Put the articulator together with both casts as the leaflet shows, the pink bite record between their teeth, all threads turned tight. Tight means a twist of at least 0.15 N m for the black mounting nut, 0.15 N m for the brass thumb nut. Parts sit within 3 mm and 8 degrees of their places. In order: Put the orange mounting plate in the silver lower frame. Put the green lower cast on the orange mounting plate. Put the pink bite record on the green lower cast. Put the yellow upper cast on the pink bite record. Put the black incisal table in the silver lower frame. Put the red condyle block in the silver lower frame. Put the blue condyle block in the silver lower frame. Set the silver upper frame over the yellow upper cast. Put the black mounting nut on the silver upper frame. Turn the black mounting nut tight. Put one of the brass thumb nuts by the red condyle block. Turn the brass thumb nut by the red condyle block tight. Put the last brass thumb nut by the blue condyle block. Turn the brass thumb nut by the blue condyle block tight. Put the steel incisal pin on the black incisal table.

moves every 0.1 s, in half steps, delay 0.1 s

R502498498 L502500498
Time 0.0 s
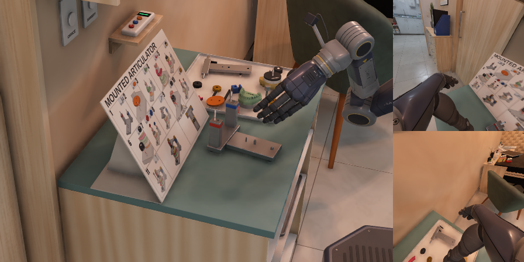C534 R571681723439578486500517598096t515488623i521606624m504606625r487607622l472604602e656664753 L556700581442575533548498588096t515512623i521394624m504394625r487393622l472396602e624726621

R502498496
R498502492498498500500
R495506484494496502500
R490512473490494501500e496500500
R486518463486492501500e492498498
R483524453482490501500e486506497
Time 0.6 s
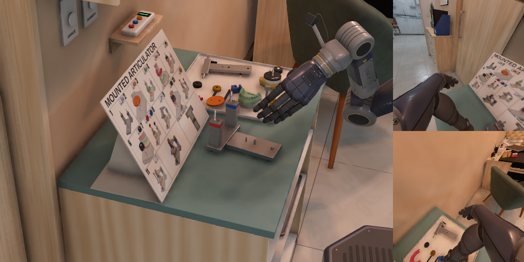C534 R568684718439576478495524597096t515488623i521606624m504606625r487607622l472604602e654664752 L556700581442575533548498588096t515512623i521394624m504394625r487393622l472396602e624726621

R481528443476488501500e482508495
R480532433472488500500e480508495
R481534423468488500500e480506495
R483536411462486498500e478510495
R486534403456488495500e476512495
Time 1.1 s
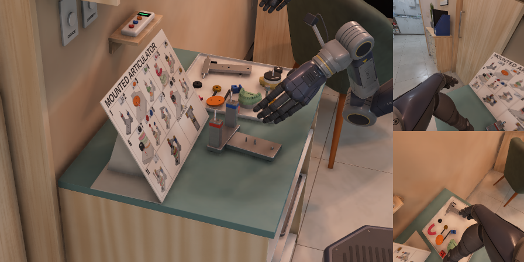C534 R563693698443566451485551585096t515488623i521606624m504606625r487607622l472604602e649667751 L556700581442575533548498588096t515512623i521394624m504394625r487393622l472396602e624726621

R491534393450490495500e474514492
R495530387446492493500e474516492
R499526382441494488500e473514490
R503520380437498484500e469518488
R505514378433502480500e469516488
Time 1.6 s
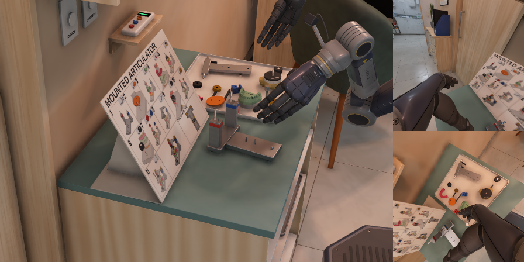C534 R561700666452536420488587547096t515488623i521606624m504606625r487607622l472604602e642670749 L556700581442575533548498588096t515512623i521394624m504394625r487393622l472396602e624726621

R507508380429506476500e467520486
R509502386428510470500e467518484
R506498396428514464500e465520482
R500498408428522458500e463524478
R493498417429528454500e463522478
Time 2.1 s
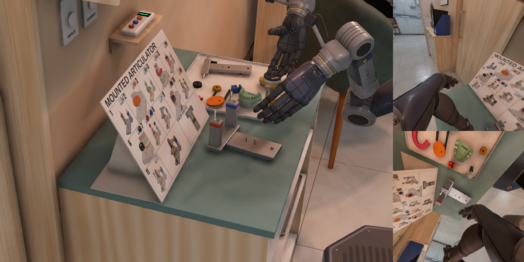C534 R562699637445494417519596481096t515488623i521606624m504606625r487607622l472604602e632675744 L556700581442575533548498588096t515512623i521394624m504394625r487393622l472396602e624726621

R486506431431532450500e463522476
R475512446435536448500e465524476 L502498498
R464520460441538452500e464524472
R453526475450542463500
R444528491461544476500
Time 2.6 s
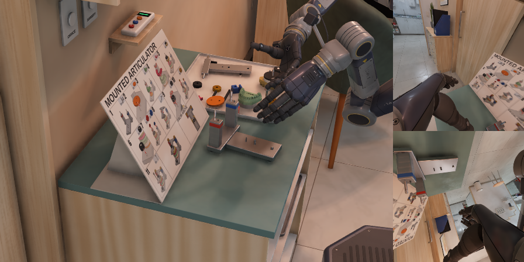C534 R552703625415484449535555424096t515488623i521606624m504606625r487607622l472604602e622680737 L556700581442575533548498588096t515512623i521394624m504394625r487393622l472396602e624726621

R440524504469546488500
R439522516476548499500
R442522527484548505500e470520464
R446520539484552503500e470510464
R449518553472558492500e472508464
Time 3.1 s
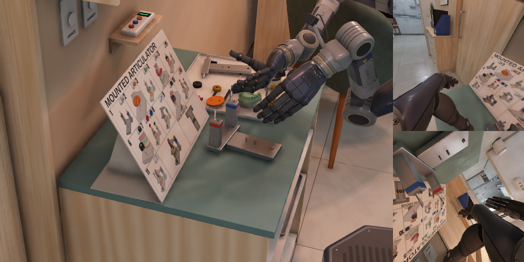C534 R535709632402481495498534406096t515488623i521606624m504606625r487607622l472604602e614685727 L556700581442575533548498588096t515512623i521394624m504394625r487393622l472396602e624726621

R452518571451564475500e478502471
R459518586430568462500e483492479
R473518584418566459500e487482485
R489520573414564461500e489480487
R502522562416562465500e491480489
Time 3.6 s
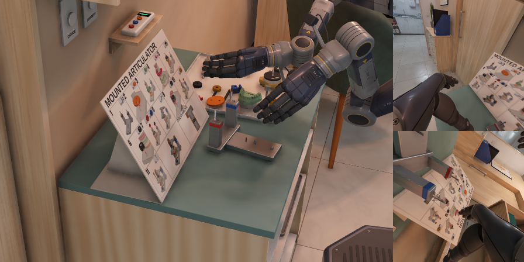C534 R526717655418529550445486418096t515488623i521606624m504606625r487607622l472604602e609683722 L556700581442575533548498588096t515512623i521394624m504394625r487393622l472396602e624726621

R513522553420562469500e493478492
R523522544426562471500e493482490
R532522534431562476500e493482490
R538520526437562478500e493482490
R543516519445562479500e491482487
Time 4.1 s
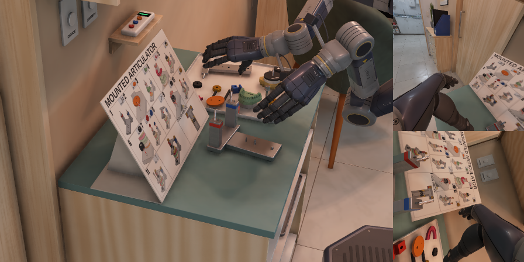C534 R534726666463581546407468482096t515488623i521606624m504606625r487607622l472604602e608678720 L556700581442575533548498588096t515512623i521394624m504394625r487393622l472396602e624726621

R547514511453558479500e491484489
R548510507459556481500e495484490 Le502500498
R550506503463554484500e495484490
R550504499469550486500e496484492
R548500499475546486500e496486492
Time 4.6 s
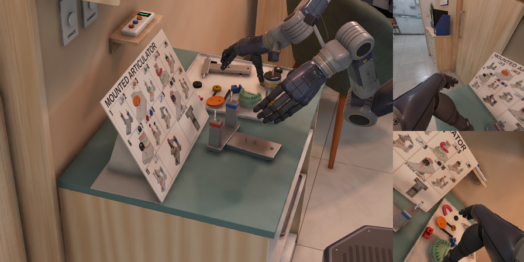C534 R549730667496598521409487540096t515488623i521606624m504606625r487607622l472604602e607673717 L556700581442575533548498588096t515512623i521394624m504394625r487393622l472396602e624726621

R544496497479542485500e496488492
R542494495483536487500e496486492
R540494494487532489500e496492492
R536492494491528489500e496496494
R530494496493524490500e496498494
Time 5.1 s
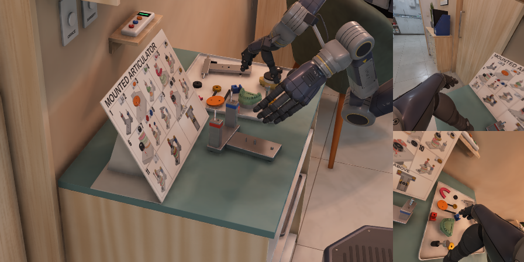C534 R560729666511599505428505569096t515488623i521606624m504606625r487607622l472604602e606671716 L556700581442575533548498588096t515512623i521394624m504394625r487393622l472396602e624726621

R526494498494520492500e498494496
R520494497496516494500e498496496
R516494497496510496500e498498496
R510496497498506498500e500498500
hold
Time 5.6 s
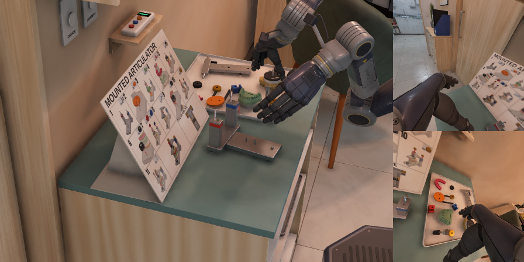C534 R565728665516599499438511578096t515488623i521606624m504606625r487607622l472604602e606670715 L556700581442575533548498588096t515512623i521394624m504394625r487393622l472396602e624726621

hold
R502500500
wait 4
R504498498
hold
hold
hold
